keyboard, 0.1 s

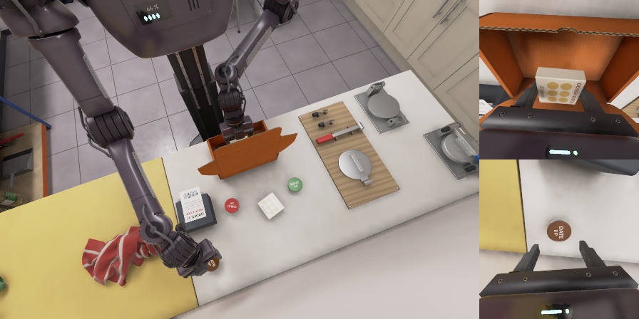R -144 768 -73, 18 95 -25, 82 0 57, 76. L -32 756 335, 13 91 -40, 95 0 30, 74. Base. Camera 847, -5 93 35, 100 5 0

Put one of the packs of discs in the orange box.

L> a10 f12 s5 x5
